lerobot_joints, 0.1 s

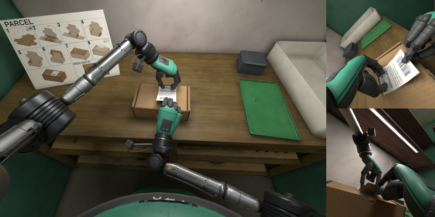R joints 17 15 -71 92 -92 -82 112, 449 13 109, 95 -5 -31, 29 -22 93, 0, tips 15 42 124, 17 50 125, 7 45 62, -10 42 56, -22 42 51. L joints 57 17 -48 68 77 -77 -58, 539 11 96, 2 -3 -100, 0 100 -3, 24, tips 15 -27 124, 23 -66 126, 6 -66 125, -10 -40 66, -21 -39 60. Torso joints 295. Base. Head 3 50. Camera 106 5 540, 58 4 -81, 6 -100 0
{"right_j1.pos": 17.4, "right_j2.pos": 14.5, "right_j3.pos": -71.0, "right_j4.pos": 92.3, "right_j5.pos": -92.2, "right_j6.pos": -81.6, "right_j7.pos": 112.0, "right_grip.pos": 0, "right_thumb_x.pos": 15.2, "right_thumb_y.pos": 41.6, "right_thumb_z.pos": 123.5, "right_index_x.pos": 17.3, "right_index_y.pos": 50.4, "right_index_z.pos": 125.1, "right_middle_x.pos": 6.5, "right_middle_y.pos": 45.1, "right_middle_z.pos": 62.4, "right_ring_x.pos": -9.9, "right_ring_y.pos": 42.4, "right_ring_z.pos": 55.9, "right_little_x.pos": -21.7, "right_little_y.pos": 41.6, "right_little_z.pos": 51.0, "left_j1.pos": 56.5, "left_j2.pos": 17.0, "left_j3.pos": -48.0, "left_j4.pos": 68.5, "left_j5.pos": 77.3, "left_j6.pos": -76.6, "left_j7.pos": -57.7, "left_grip.pos": 25, "left_thumb_x.pos": 15.3, "left_thumb_y.pos": -27.2, "left_thumb_z.pos": 124.1, "left_index_x.pos": 23.3, "left_index_y.pos": -66.2, "left_index_z.pos": 125.5, "left_middle_x.pos": 6.0, "left_middle_y.pos": -66.3, "left_middle_z.pos": 125.3, "left_ring_x.pos": -9.8, "left_ring_y.pos": -40.0, "left_ring_z.pos": 65.9, "left_little_x.pos": -21.3, "left_little_y.pos": -39.3, "left_little_z.pos": 59.8, "t1.pos": 295.1, "forward.pos": 0.0, "left.pos": 0.0, "turn_left.pos": 0.0, "pan.pos": 3.2, "tilt.pos": 50.4}

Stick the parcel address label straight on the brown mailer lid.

{"right_j1.pos": 17.4, "right_j2.pos": 14.6, "right_j3.pos": -70.9, "right_j4.pos": 92.4, "right_j5.pos": -92.1, "right_j6.pos": -81.5, "right_j7.pos": 111.9, "right_grip.pos": 0, "right_thumb_x.pos": 16.2, "right_thumb_y.pos": 44.6, "right_thumb_z.pos": 122.5, "right_index_x.pos": 17.8, "right_index_y.pos": 47.4, "right_index_z.pos": 124.2, "right_middle_x.pos": 6.5, "right_middle_y.pos": 45.2, "right_middle_z.pos": 62.4, "right_ring_x.pos": -10.0, "right_ring_y.pos": 42.7, "right_ring_z.pos": 55.6, "right_little_x.pos": -21.3, "right_little_y.pos": 41.6, "right_little_z.pos": 51.0, "left_j1.pos": 56.0, "left_j2.pos": 16.9, "left_j3.pos": -47.9, "left_j4.pos": 67.8, "left_j5.pos": 77.6, "left_j6.pos": -76.2, "left_j7.pos": -58.5, "left_grip.pos": 25, "left_thumb_x.pos": 14.7, "left_thumb_y.pos": -27.2, "left_thumb_z.pos": 124.4, "left_index_x.pos": 23.3, "left_index_y.pos": -66.4, "left_index_z.pos": 125.6, "left_middle_x.pos": 6.0, "left_middle_y.pos": -66.4, "left_middle_z.pos": 125.3, "left_ring_x.pos": -9.8, "left_ring_y.pos": -40.0, "left_ring_z.pos": 65.9, "left_little_x.pos": -21.0, "left_little_y.pos": -39.4, "left_little_z.pos": 59.9, "t1.pos": 294.8, "forward.pos": 0.1, "left.pos": -0.1, "turn_left.pos": 0.0, "pan.pos": 3.2, "tilt.pos": 50.4}
